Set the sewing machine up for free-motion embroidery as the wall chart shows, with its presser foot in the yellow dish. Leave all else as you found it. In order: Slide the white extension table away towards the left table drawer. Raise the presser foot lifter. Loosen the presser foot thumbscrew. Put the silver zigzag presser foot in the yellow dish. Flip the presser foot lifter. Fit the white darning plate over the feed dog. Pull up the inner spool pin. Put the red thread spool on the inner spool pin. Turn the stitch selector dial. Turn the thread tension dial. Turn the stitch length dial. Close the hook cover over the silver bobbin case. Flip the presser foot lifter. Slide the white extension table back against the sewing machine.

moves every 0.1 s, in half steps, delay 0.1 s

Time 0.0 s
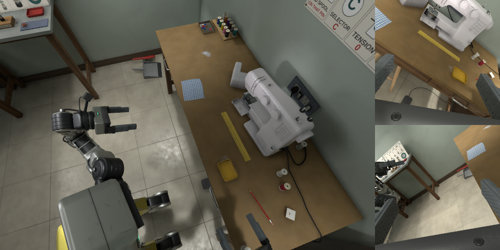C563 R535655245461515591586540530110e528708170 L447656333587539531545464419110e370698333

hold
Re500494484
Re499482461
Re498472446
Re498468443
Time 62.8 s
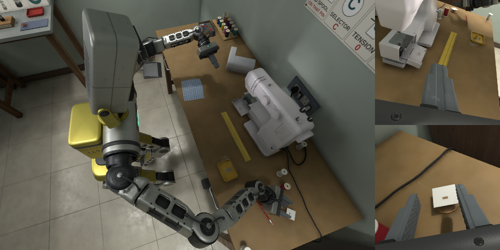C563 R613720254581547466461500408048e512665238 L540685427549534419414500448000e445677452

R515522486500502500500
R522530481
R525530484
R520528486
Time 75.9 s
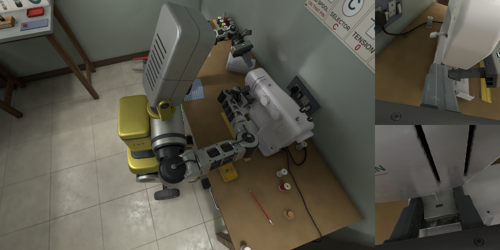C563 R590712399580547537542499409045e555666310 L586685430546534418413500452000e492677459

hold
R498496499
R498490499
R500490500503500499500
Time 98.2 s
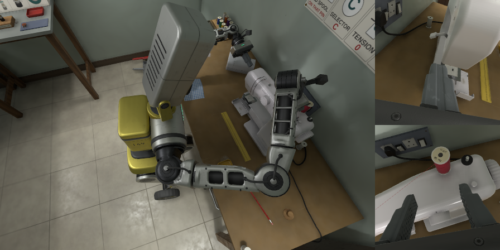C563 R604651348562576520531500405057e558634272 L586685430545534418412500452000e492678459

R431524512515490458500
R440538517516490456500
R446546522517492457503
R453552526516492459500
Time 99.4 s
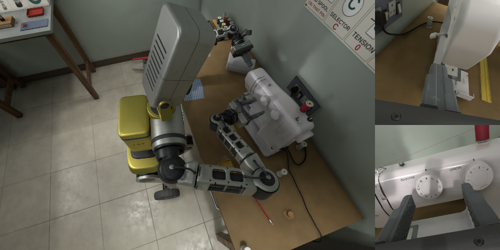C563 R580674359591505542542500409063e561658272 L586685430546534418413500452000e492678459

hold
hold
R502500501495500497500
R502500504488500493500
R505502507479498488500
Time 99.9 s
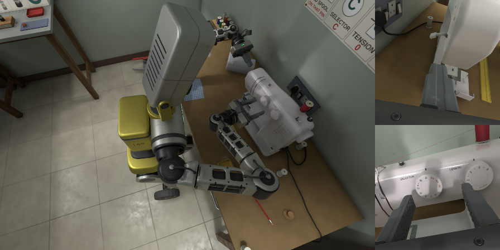C563 R580674359591505542542497409063e561658272 L586685430546534418413500452000e492678459

R506502510468498484497
R508502514456500477500
R509504517447500472497
R512506516445498471500
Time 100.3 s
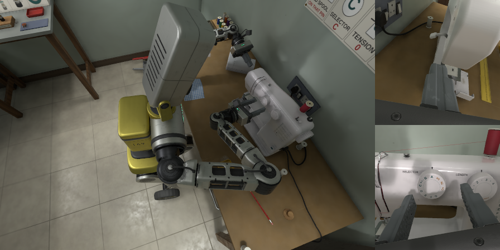C563 R582675362591503541540468414059e562653276 L586685430546534418413500452000e492678459

R512504516451498472500
R518502517463498479500
R529502518478500490500e497476517
R532500516490500497500
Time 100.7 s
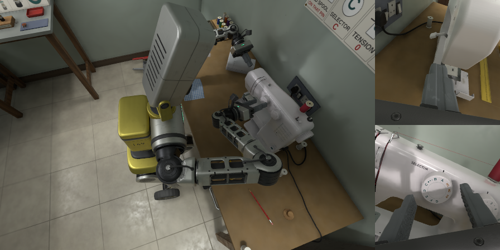C563 R585676365591500542532436430059e561646282 L586685430546534418413500452000e492678459

R527500513
R517500507
R507500504500500500482
hold
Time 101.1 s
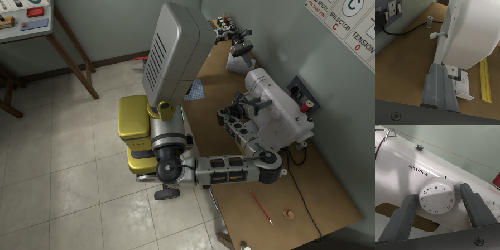C563 R590676368591500542531434432059e561644283 L586685430546534418413500452000e492677459

hold
R498500499500500500492
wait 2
R498500499510500503500
R498500499518500508500
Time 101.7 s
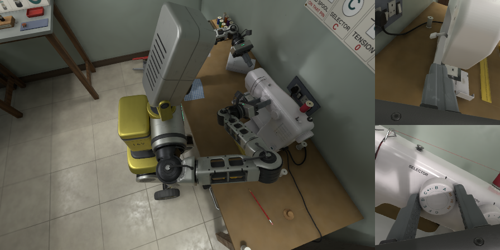C563 R590676368591500542532434432046e561644283 L586685430546534418413500452000e492677459

R498500499532500513500
R498500499544500520500
R498500499559500526500
R498500499567500531500
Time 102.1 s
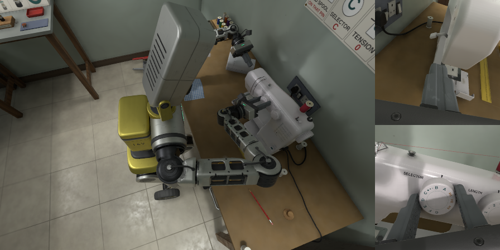C563 R590676368591500542538458417046e562649281 L586685430546534418413500452000e492677459

R498500499575500533500
R498500499577500534500e495562484
R498500499577500534500
R498500499574500532500
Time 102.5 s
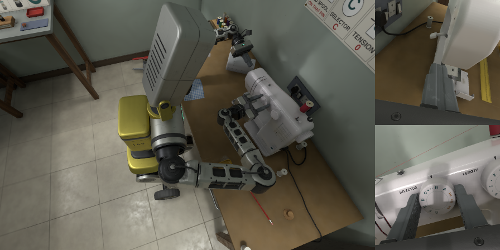C563 R590676368591500542541517410046e562662277 L586685430546534418413500452000e492677459

R498500499562500528500
R498500499552500522500e492536493
R498500499537500516500
R498500499524500511500
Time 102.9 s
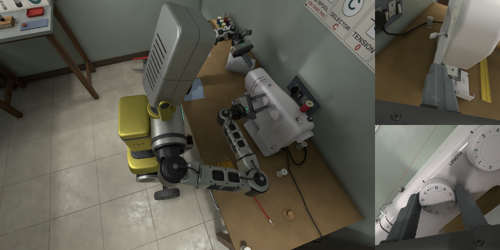C563 R590676368591500542534560427046e560672275 L586685430546534418413500452000e492677459

R498500499511500504500
R498500499503500502513
hold
hold
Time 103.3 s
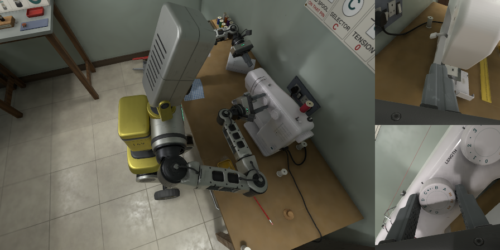C563 R590676368591500542531566432059e559675275 L586685430546534418413500452000e492678459

hold
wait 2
R495500497493500496500
R488500493484500491500
R478500490471500486500
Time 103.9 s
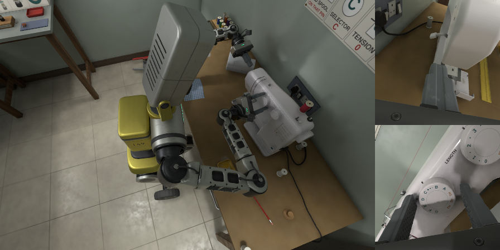C563 R590676367591500542532564431059e559674275 L586685430546534418413500452000e492678459

R472500493461500483479
R464504519456496480500
R459508548456492477460
R456510569454490476474e506466575
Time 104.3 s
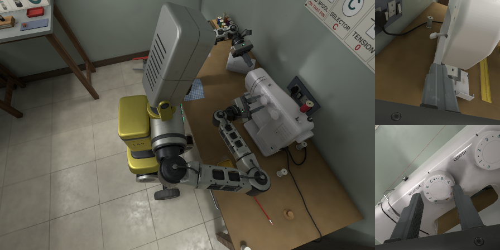C563 R584676368590500543539540417038e560670277 L586685430546534418413500452000e492678459

R459510576456488477486e500466581
R478508568464490482500
R501506556475494488500
R518502538488496493500
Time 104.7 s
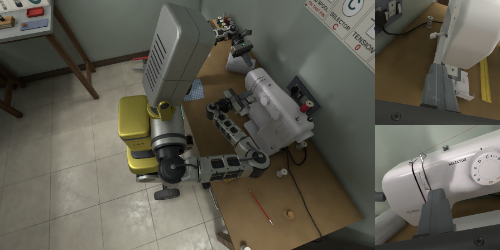C563 R576678382587500550550506413000e561664292 L586685430546534418413500452000e492678459

R527502522
R524500511
R517500507
hold
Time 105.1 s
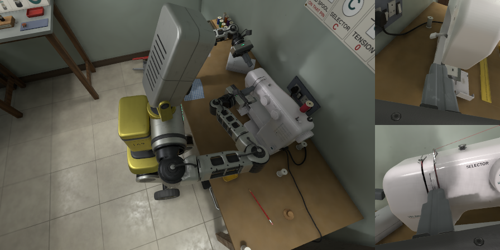C563 R581678388586500551551500414000e560662295 L586685430546534418413500452000e492678459

hold
hold
R505492503
R505486503
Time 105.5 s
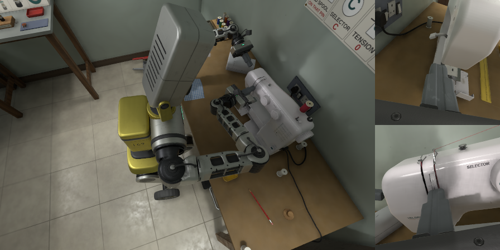C563 R581678388586500551551500414000e560663295 L586685430546534418413500452000e492678459

R505480503
R505482503
R505480503
R505482503
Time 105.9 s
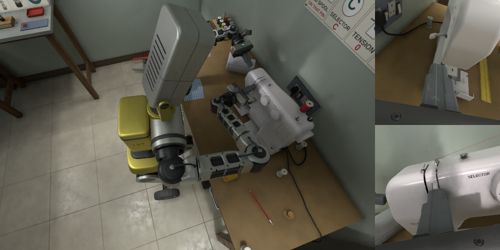C563 R581675388586500551551500414000e561661295 L586685430546534418413500452000e492678459

R505480503
R505482503
R497490498
R487494490500500500510
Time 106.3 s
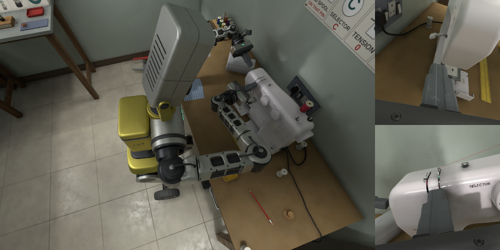C563 R581672388586500551551500414000e561659295 L586685430546534418413500452000e492678459

R478504474499502502500
R477512459499504502524
R485520450499506502500
R496522447498506503530
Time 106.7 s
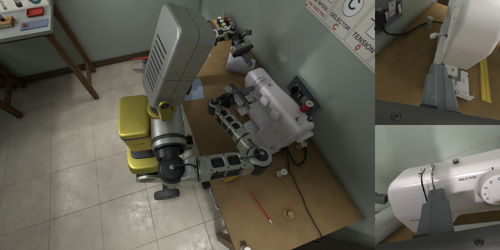C563 R577673382587501550550500413006e561659292 L586685430546534418413500452000e492678459

R501520457498504503500
R501514470499504502500
R501506487
R500502496
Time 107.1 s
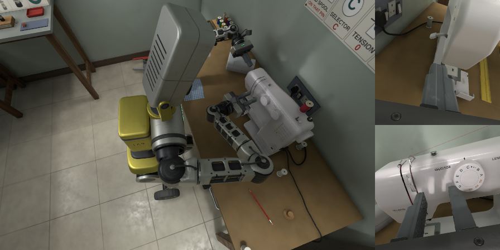C563 R576677374588503547547500412030e562661286 L586685430546534418413500452000e492678459

hold
hold
R504500493493500496503 L495510493502500501500
R509498484482500492507 L488522484505498503500
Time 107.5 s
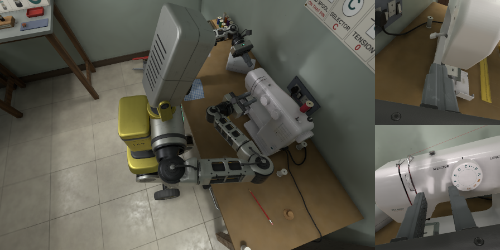C563 R577677373588503547547499412030e562661285 L586685430546534418413500452000e492678459

R517498470468502484500 L480540475510498506500
R523500460456502477507e501446473 L472554464514498508500
R529500450443502470500 L465570453516498512500
R534498441436502466507 L459580447519496511500
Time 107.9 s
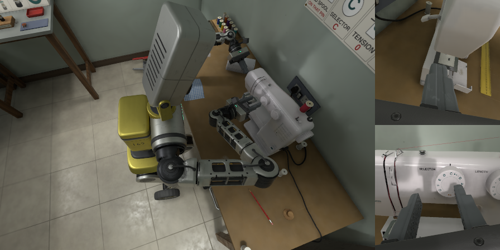C563 R581676367589503545544470415044e562654281 L581695424545543421413500450000e486677460

R535500437432502466500 L455586445521496512500
R535498437430502465506 L455584445521496512500
R534498441435502465500 L457584446521496512500
R531498449443502470500 L459584447518496513500
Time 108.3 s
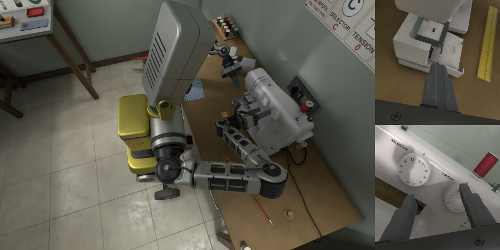C563 R588676353590501543528423443057e560640273 L572713412543558431415500447000e478675462

R536498470461502480500e488474477 L469578457515498511500
R540500490476500489500e494500478 L482568471510498506500
R536500505489500496500e499508490 L493552484
R527498509497500498503 L499534493502500501500
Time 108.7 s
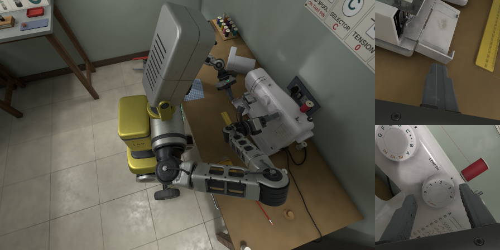C563 R596676348591500542516408465057e558634267 L567729404540567437416500446000e477678462

R514500508500500500500 L501518498
R505502503502500501481
L500500500
R500500500500500500500
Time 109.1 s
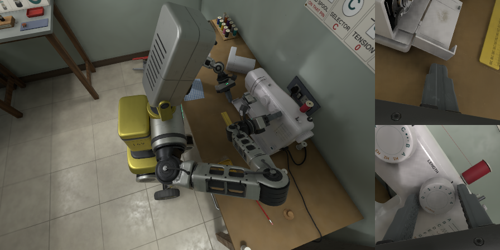C563 R598676349591500542516408465046e558635267 L567732403540567438416500446000e478680461

R500500500500500500492
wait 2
R500500500509500505500
R500500500520500509500
R500500500537500516500
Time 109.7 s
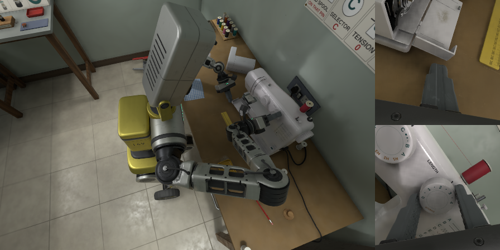C563 R598676349591500542517409463046e558636267 L567732403540567438416500446000e478680461

R500500500551500524500
R500500500567500531500
R500500500579500535500
R500500500582500537500e499558474
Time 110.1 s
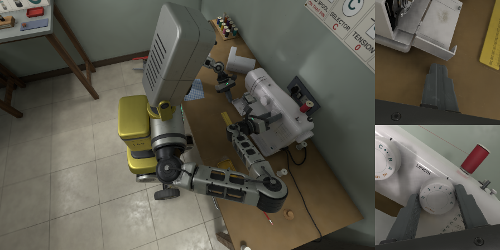C563 R598676349591500542531432434046e559644262 L567732403540567438416500446000e478680461

R500500500584500538500
R500500500586500539500
R500500500586500539500e493556484
R500500500584500538500
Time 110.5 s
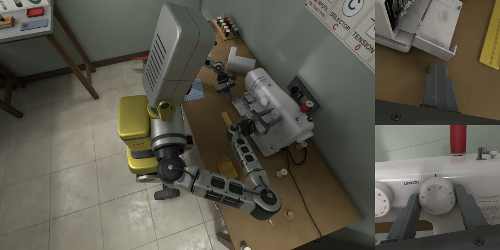C563 R598676349591500542542494409046e558657257 L567732403540567438416500446000e478680461

R500500500584500538500
R500500500584500538500
R500500500582500537500e488548493
R500500500572500531500
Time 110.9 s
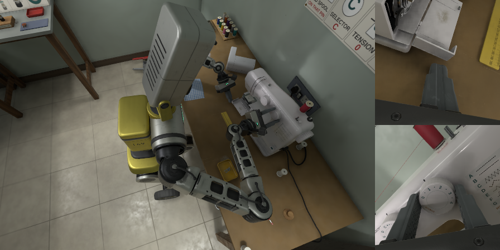C563 R598676349591500542534558426046e556669255 L567732403540567438416500446000e478680461

R500500500559500526500
R500500500542500519500
R500500500528500511500
R500500500513500505500
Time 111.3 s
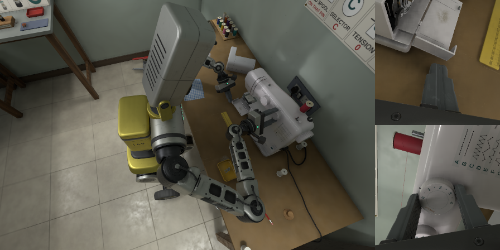C563 R598676349591500542519590460046e553677254 L567732403540567438416500446000e478680461

R500500500505500503513
R500500500503500502500
hold
hold
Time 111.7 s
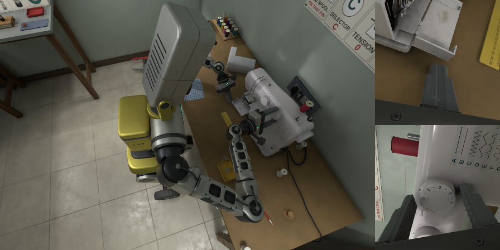C563 R599676349591500542516592465059e553678254 L567732403540567438416500446000e478680461

hold
hold
R497500498493500496500 L508500491
R491500495483500493500 L514498480
R488500493473500487500 L511486481495500497500
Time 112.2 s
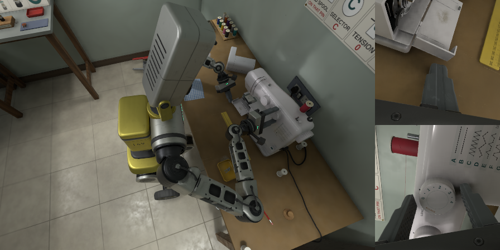C563 R598676349591500542517592464059e553678254 L567732403540567438416500446000e478681461

R483500493463500484500 L506470485490500494500
R479500493456500480500e507470495 L507456488484500488500
R477500492454500481506 L509452489478500485500
R469498494446498481500 L516458495478500485500
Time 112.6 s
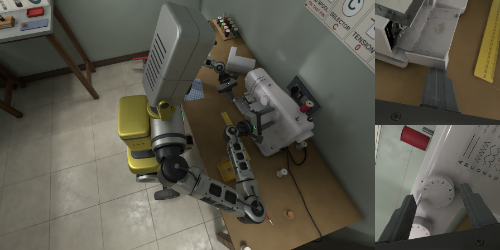C563 R595676348591500542527577442059e554673253 L569727400543561433416500446000e478681460

R463498497438496483508 L524468507484500488500
R459498500433494485500 L525480509488500493500
R458498501432494487505e514444520 L521488507493500496500
R461498501440496489500e515446522 L518494505
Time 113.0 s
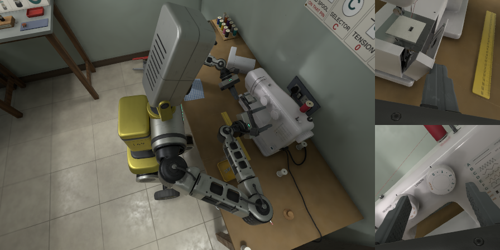C563 R587676347590507543537541417073e556665254 L573720400547548426416500446000e478683460

R467498502450496490500e512454523 L513498505
R477500501465496494500
R486500501477498496500 L503500502
L502500501
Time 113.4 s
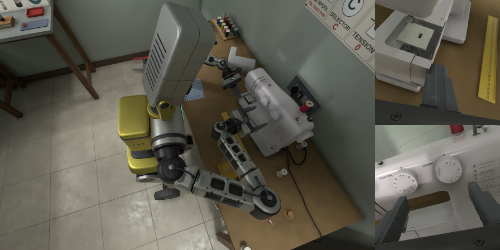C563 R580675347589516542542505409078e558655258 L576719401548547426416500446000e480684459

R499500502498500499503
R500500500500500500500
hold
hold
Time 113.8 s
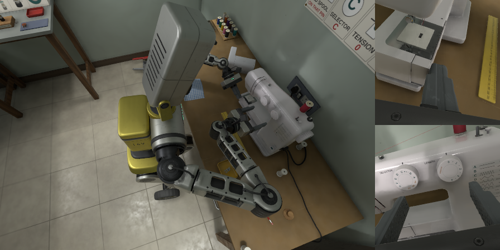C563 R579675347589517541542500409081e559654259 L576719401548547426416500446000e480684459

hold
L490498506
L480494514500500500510
L473482528498502499509
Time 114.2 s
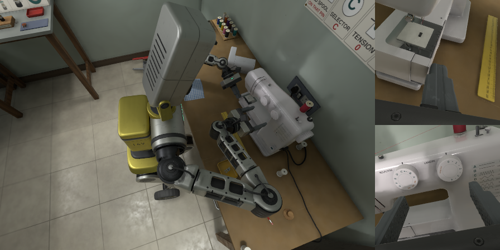C563 R579675347589517541542500409081e559654259 L575718402548547426416500446000e479684459

L472466542495502497523
L477450556493504496500
L486440566491506495530
L504434566488506493500
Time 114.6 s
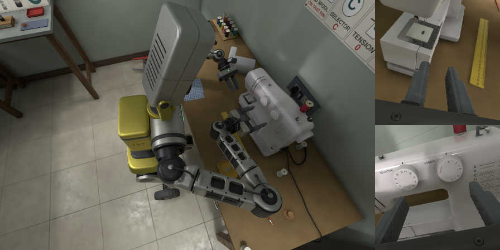C563 R579675347589517541542500409081e559654259 L570710412547543423415500447037e473678462

L521434565486506492515
L541438558483508490500
L555442549481508489511
L555450540483506490500
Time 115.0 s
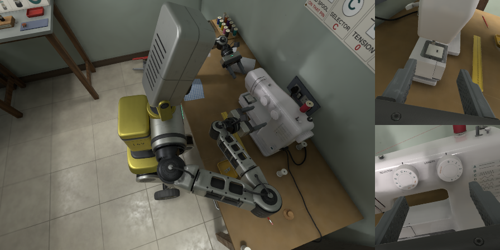C563 R579675347589517541542500409081e559654259 L575696425546531417412500452065e477678462

L549460535484504491504
L536472525489502496500
L523482516492502498500
L511490509
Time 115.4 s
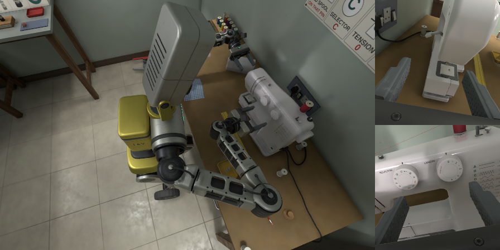C563 R579675347589517541542500409081e559654259 L584689432544520413411500455070e491682457

hold
hold
hold
L508508491498502499490
L514518480497506498467
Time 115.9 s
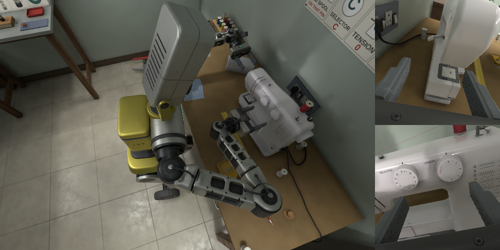C563 R579675347589517541542500409081e559654259 L585688433544519412411500455070e493682456

L524530465495510497500
L534538457495512497474
L538546450493514496500
L538546448493514496489
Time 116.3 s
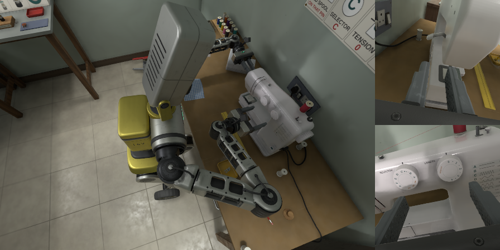C563 R579675347589517541542500409081e559654259 L590694426539515409408500461011e501686452

L537538447494512499500
L534522448496508500500
L530510451
L527502453
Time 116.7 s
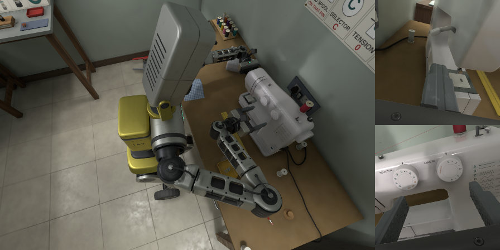C563 R579675347589517541542500409081e559654259 L598701415530510405405500469000e514688442

L526498455
L525498459
L520494468
L514488480
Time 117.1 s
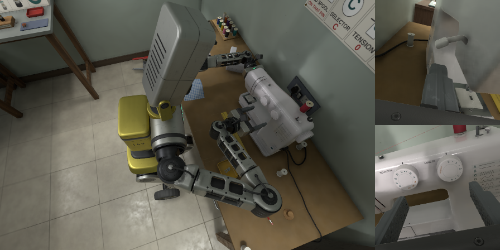C563 R579675347589517541542500409081e559654259 L603701405530510405405500470000e518689437

L507482492
L504478498
L502478501
L502482501
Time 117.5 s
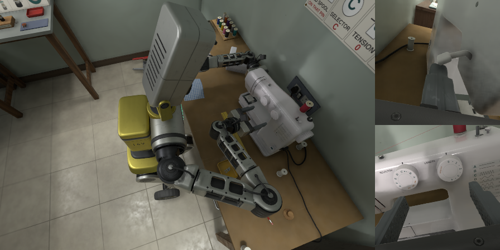C563 R579675347589517541542500409081e559654259 L605698403530510405405500469000e519688437

L501484503
hold
hold
L497500505
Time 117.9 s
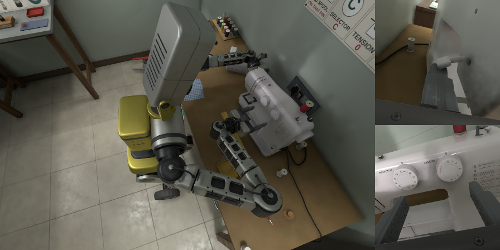C563 R579676347589518541542500409081e559654259 L606697403530511405405499469000e519687437

L494510515
L484512537
L473512556502500501510
L464504567502498501508
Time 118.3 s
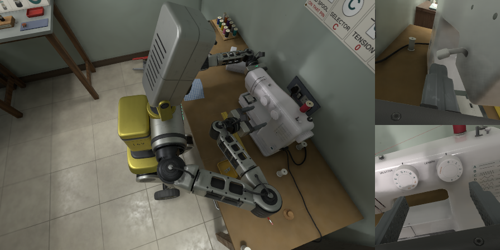C563 R579675347589517541542500409081e559654259 L604698408531510405405500469000e518687438

L462494568502496501535
L454480568505492503500
L449468565507486504540
L449464558508484502525
